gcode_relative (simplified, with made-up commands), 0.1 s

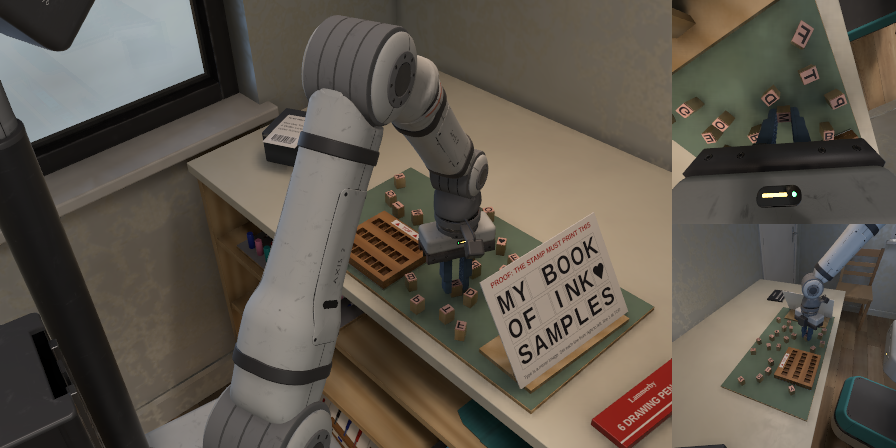R 488 217 34, 0 0 -100, -96 29 0, 18. Camera -80 -481 876, 36 70 -62, 86 -51 -8

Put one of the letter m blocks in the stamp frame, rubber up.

G91 G1 X0.0 Y0.1 Z16.2 A0.0 B0.0 C0.0 S0.0
